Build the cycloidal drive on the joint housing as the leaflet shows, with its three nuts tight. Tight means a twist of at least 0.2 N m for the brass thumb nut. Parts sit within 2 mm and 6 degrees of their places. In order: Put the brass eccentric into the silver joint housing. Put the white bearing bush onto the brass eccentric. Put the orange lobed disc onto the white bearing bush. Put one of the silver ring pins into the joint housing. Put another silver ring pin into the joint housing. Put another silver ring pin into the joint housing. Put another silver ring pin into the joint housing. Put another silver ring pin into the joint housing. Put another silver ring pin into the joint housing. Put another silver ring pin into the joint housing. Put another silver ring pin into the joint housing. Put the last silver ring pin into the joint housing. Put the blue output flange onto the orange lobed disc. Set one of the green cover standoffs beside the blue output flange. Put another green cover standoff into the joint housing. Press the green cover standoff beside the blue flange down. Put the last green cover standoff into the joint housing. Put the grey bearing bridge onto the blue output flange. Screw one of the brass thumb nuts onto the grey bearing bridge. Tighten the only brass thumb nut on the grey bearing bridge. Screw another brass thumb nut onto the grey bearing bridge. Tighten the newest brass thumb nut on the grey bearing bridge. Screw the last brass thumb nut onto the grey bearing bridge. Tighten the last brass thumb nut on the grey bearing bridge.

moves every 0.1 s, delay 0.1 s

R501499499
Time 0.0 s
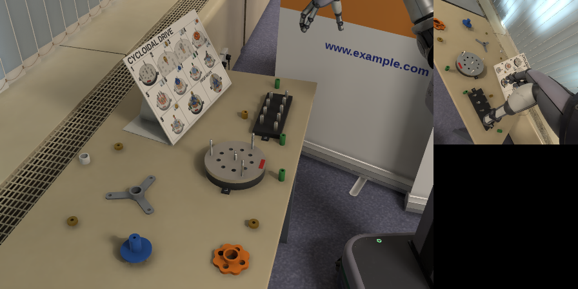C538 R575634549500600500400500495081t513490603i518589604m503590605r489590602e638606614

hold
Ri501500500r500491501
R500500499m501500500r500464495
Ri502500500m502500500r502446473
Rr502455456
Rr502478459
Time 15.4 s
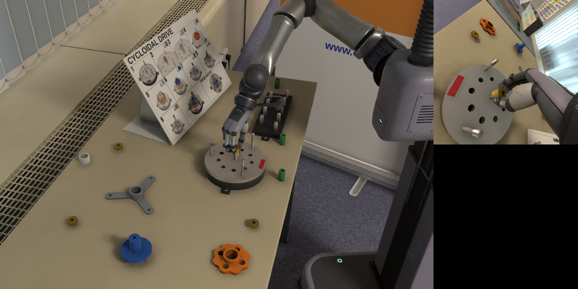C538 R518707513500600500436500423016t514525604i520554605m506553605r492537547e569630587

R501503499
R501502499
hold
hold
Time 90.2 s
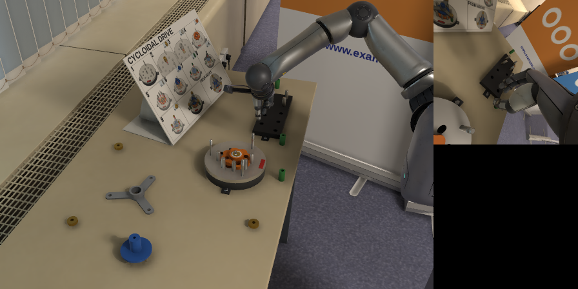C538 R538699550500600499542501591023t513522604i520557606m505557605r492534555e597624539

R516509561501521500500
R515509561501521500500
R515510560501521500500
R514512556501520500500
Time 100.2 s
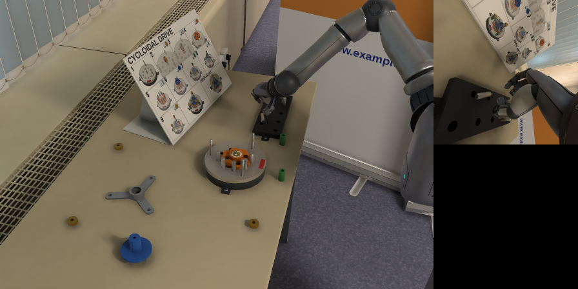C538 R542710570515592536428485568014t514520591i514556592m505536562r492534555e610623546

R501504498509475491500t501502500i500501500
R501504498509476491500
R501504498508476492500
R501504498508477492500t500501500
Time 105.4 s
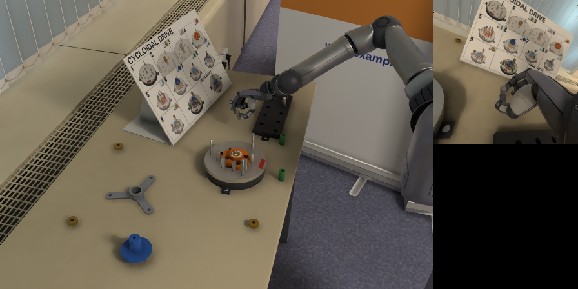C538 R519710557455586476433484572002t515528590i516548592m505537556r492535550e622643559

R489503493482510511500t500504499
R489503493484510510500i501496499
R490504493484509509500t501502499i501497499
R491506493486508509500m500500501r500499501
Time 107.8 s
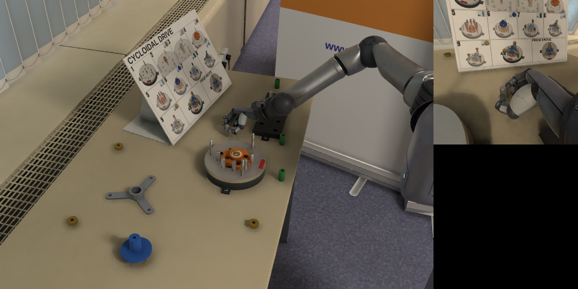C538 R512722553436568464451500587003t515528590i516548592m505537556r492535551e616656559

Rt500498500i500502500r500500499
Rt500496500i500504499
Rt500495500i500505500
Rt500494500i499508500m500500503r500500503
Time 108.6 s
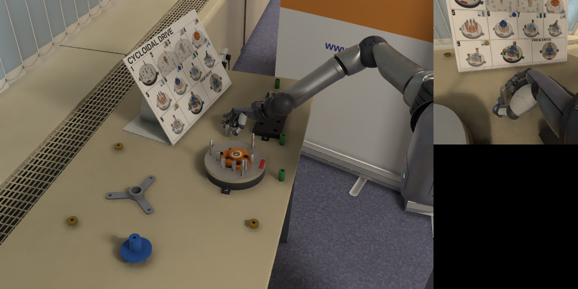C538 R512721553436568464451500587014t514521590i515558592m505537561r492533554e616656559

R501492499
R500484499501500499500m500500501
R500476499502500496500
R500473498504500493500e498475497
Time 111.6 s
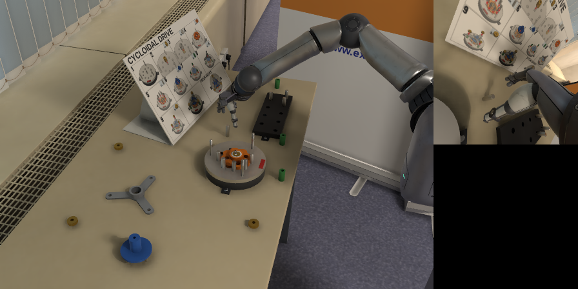C538 R513708553500600499451501587081t513490603i518588605m505583606r492534555e593632540

R500499499501499500500i501501500
R500499499501496500500
R501499498501493500500
R501500499500488500500
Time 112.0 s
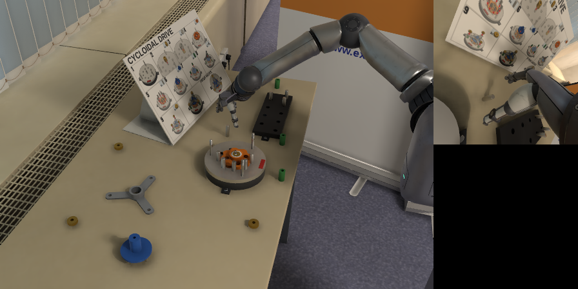C538 R513708553500600500448500586081t513489603i520589604m505589606r492534555e594632540

R501500499500485501500
R501501499500484501500
R501500498500484500500t500509501i500494501m500496499
R500500498500487500500t500517501i500486501m500488499
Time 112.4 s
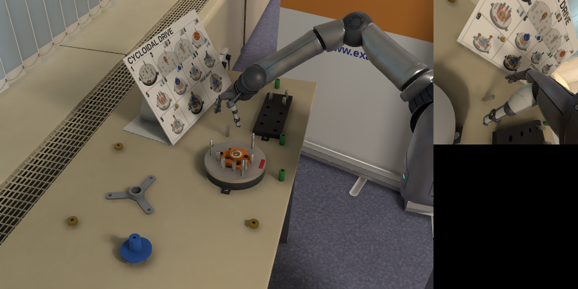C538 R513708553500600500434500575081t513489603i520589604m505589606r492534555e597632543

R500500499500490500500i500486501m500489500
R500500499500494500500t500513500i500489500m500488500
Rt500513500i500489500m500488500
Rt500515500i500489500m500488500
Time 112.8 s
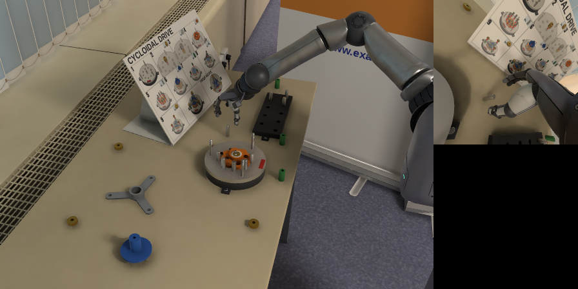C538 R513709553500600500426500567055t513507604i520573606m505576605r492534555e599633545

Rt500513500i500489500m500488500
Rt500504500i500489500m500488500
Rt500502500i500494500m500495500
Rt500502500i500496500m500495500
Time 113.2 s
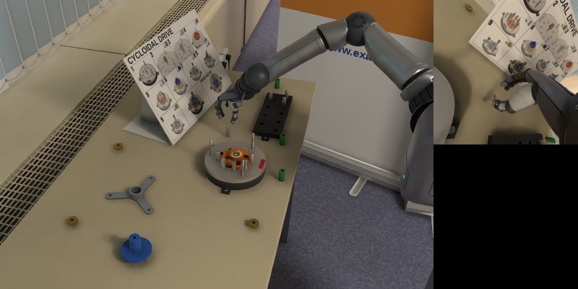C538 R513709553500600500426500567028t513519604i520560606m505561605r492534555e599633545

Rt500503499i500498499m500499499
R501502499t500501500i500499500m500498500
R502509499t500504499i500497499m500498499
R502515498t501510498i500494499m500495499r500501498
R501519498t500501500i500499500m500499500r500500501
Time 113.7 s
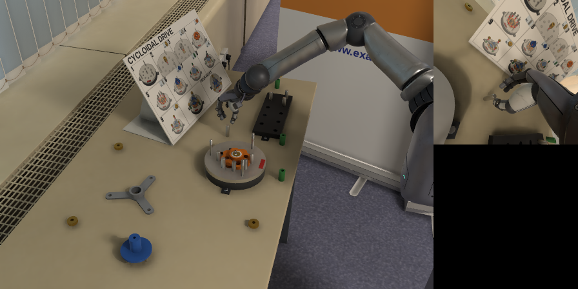C538 R513711553500600500426500567022t513523604i520556605m505558605r492534555e598634545

R501516499t500503500i500499500m500498500r500500499
R500510499t499494501i500504501m500502501r500500502
R501504499t500501501i500497501m500497501r500500501
R501501499t500502501m500496501
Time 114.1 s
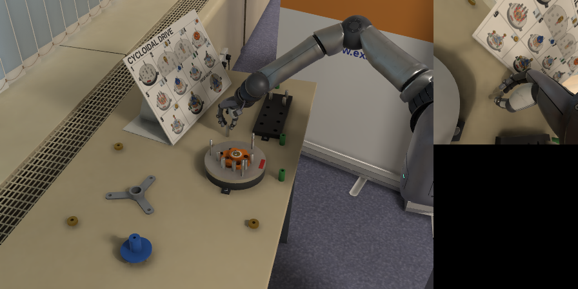C538 R513716553500600500426500567019t513524604i520556605m505556605r492534555e597636544

Ri500494500
Rt500505500i500493499m500495500
Rt500505500i500493500m500494500
Rt500505500i500494500m500494500
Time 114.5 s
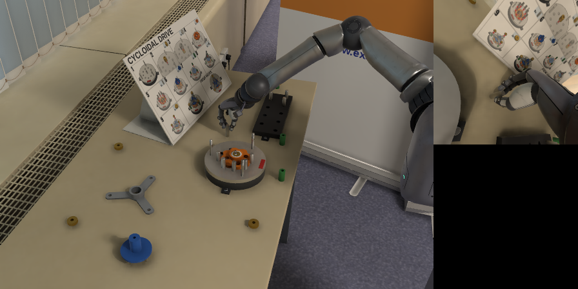C538 R513717553500600500426500567008t513529605i520548606m505550606r492534556e597636545

Rt499500500i500494500m500494500
Rt500504498i499498498m500498498r500500499
Rt501510497i499497498m500497498r500500498
Rt501511496i499499498r500500497
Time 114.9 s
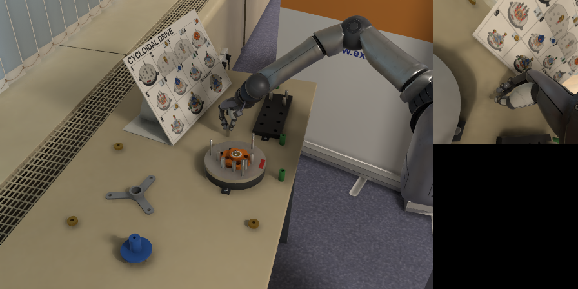C538 R513716553500600500426500567005t513529605i520545605m506548605r492534555e597636545

Rt501511497i499497499m499496498
Rt500509498i499496499r500500498
Rt500508498m499494498r500500498
hold
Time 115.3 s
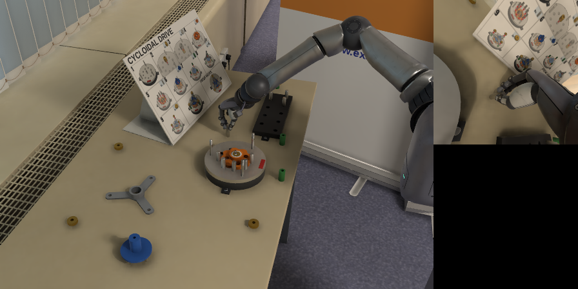C538 R513717553500600500426500567004t513531604i520546606m505549606r492534552e597636545

Rr500500498
hold
Rr500500498
hold
R501495498
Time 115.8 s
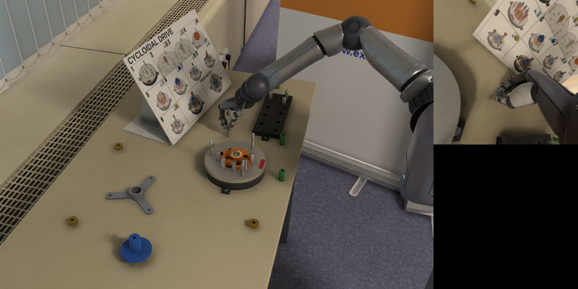C538 R513716553500600500426500567004t513531605i520546606m505549606r492534549e597636545

R501487497500498500500r500501499
R503478492500494500500
R507472484500488500500
R512468474500481500500
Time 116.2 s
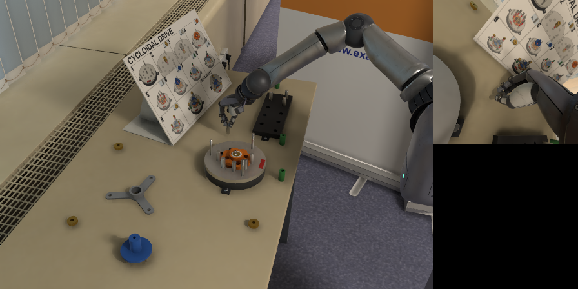C538 R514710550500600500421500562004t513531605i520546606m505549606r492535549e600632545

R516466466500475500500m500494497r500501499
R518465460500470500500
R519465457500467500500
R519468456500466500500
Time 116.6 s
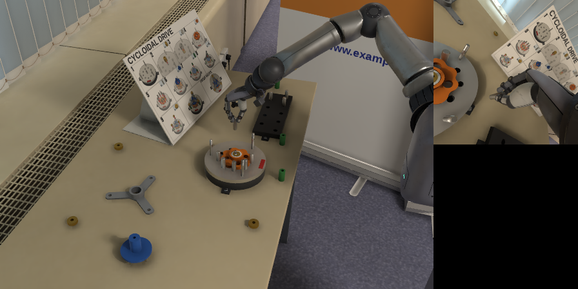C538 R520699538500600500405500532004t513531605i520546606m505548606r492536548e610627549

R518473457500467500500
R517482460500470500500
R515492466500474500500
R512505472499479500500
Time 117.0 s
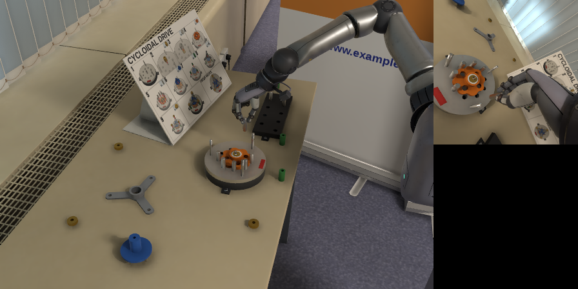C538 R526691524499600501400499494004t513531605i520546606m505548606r492536548e617627551

R509518478499484500500t499508497
R506526485499489499500
R504527491500493500500
R502522495
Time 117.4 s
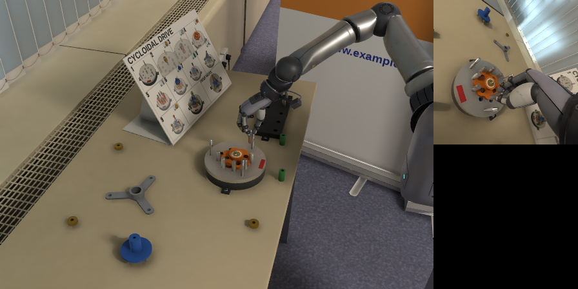C538 R529699518500600500402500478004t513531604i520545605m505548606r492536548e616630552

R501513497500499500500
hold
hold
hold
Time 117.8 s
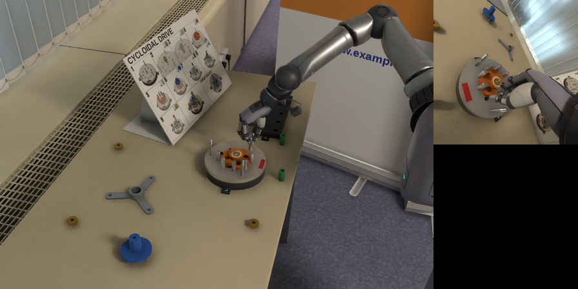C538 R529702517500600500403500477004t513531604i520545605m505548606r492536548e614631552

R501500499
R501502499
R501505499
R500507499
R500507499
R500507499
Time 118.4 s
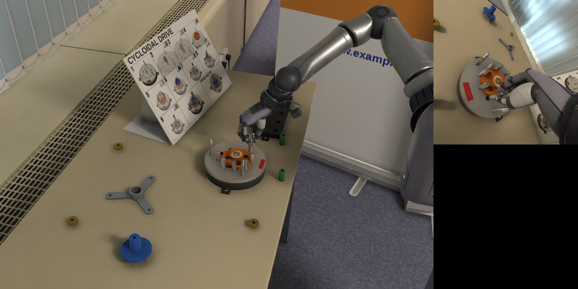C538 R529704517500600500403499477004t513531604i520545605m505548606r492536548e614632552

R500506499
R500505499
R500504499
R500504499
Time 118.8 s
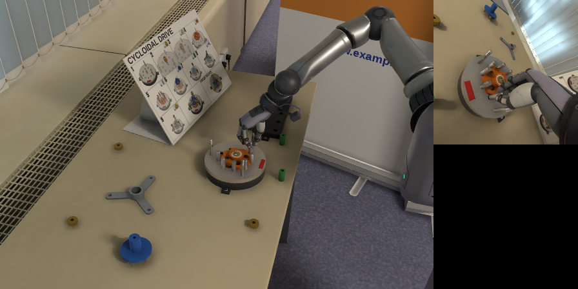C538 R529707517500600500403500477004t513531604i520545605m505548606r492536548e613632552

hold
hold
hold
R501501499t499507498
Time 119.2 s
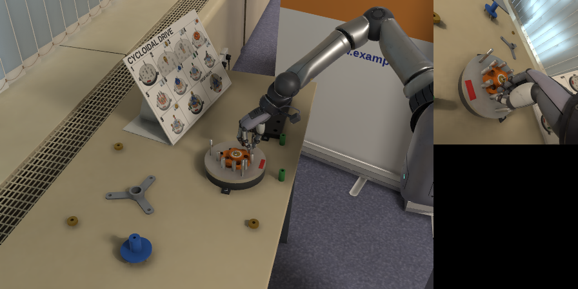C538 R529708517500600500403500477004t513531604i520545605m505548606r492536548e613632552

R501503498
R500505498
R500505499
R500503499
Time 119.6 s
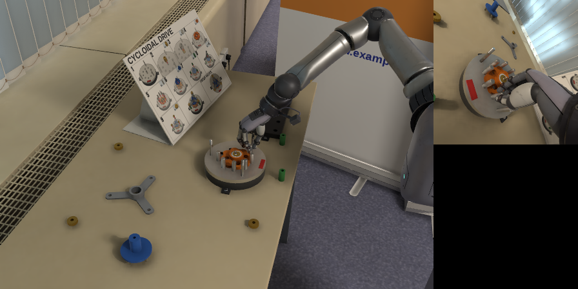C538 R529709517500600500403500477004t512530605i520545605m505548606r492536548e612633552

Rt499506498i500498499m500496498
Rt500502500i500499500m500499500
R500498499t500499500i500501500m500501500
Rt500498500i500502500m500502500
